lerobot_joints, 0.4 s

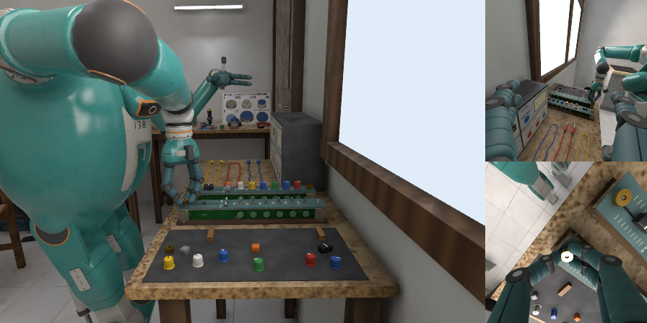R joints 77 59 -86 137 -108 77 -128, 275 -151 58, 1 0 -100, 72 69 0, 8, tips 0 -14 146, 12 11 148, -12 11 148. L joints 19 38 37 111 -60 91 -128, 368 293 339, 29 -96 -7, -96 -29 4, 126, tips 0 75 145, 12 -74 147, -12 -74 147. Torso joints 486. Base. Camera 425 -809 314, -1 97 -25, 100 1 -2
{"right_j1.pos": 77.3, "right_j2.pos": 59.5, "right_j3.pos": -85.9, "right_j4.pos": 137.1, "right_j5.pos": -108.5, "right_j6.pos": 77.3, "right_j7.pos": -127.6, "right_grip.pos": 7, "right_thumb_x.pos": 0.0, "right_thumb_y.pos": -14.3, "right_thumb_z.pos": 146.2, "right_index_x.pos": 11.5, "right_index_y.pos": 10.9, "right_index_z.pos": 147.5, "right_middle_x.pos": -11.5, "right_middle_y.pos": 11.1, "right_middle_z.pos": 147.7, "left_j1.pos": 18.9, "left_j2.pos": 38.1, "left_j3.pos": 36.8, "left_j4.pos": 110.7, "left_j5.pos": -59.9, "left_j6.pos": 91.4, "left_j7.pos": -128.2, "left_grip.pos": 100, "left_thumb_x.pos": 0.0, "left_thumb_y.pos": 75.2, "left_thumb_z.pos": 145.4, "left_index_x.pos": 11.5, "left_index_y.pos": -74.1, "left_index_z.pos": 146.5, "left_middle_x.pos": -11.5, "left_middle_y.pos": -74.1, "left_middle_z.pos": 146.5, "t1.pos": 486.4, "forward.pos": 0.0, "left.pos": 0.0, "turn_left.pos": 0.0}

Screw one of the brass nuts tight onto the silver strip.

{"right_j1.pos": 72.7, "right_j2.pos": 59.2, "right_j3.pos": -80.4, "right_j4.pos": 137.7, "right_j5.pos": -109.6, "right_j6.pos": 81.3, "right_j7.pos": -74.7, "right_grip.pos": 0, "right_thumb_x.pos": 0.0, "right_thumb_y.pos": -4.2, "right_thumb_z.pos": 141.4, "right_index_x.pos": 11.5, "right_index_y.pos": 3.9, "right_index_z.pos": 143.8, "right_middle_x.pos": -11.5, "right_middle_y.pos": 3.6, "right_middle_z.pos": 143.6, "left_j1.pos": 19.1, "left_j2.pos": 38.3, "left_j3.pos": 37.0, "left_j4.pos": 111.0, "left_j5.pos": -59.7, "left_j6.pos": 91.3, "left_j7.pos": -128.0, "left_grip.pos": 100, "left_thumb_x.pos": 0.0, "left_thumb_y.pos": 75.2, "left_thumb_z.pos": 145.4, "left_index_x.pos": 11.5, "left_index_y.pos": -74.1, "left_index_z.pos": 146.5, "left_middle_x.pos": -11.5, "left_middle_y.pos": -74.1, "left_middle_z.pos": 146.5, "t1.pos": 485.0, "forward.pos": 0.0, "left.pos": 0.0, "turn_left.pos": 0.0}
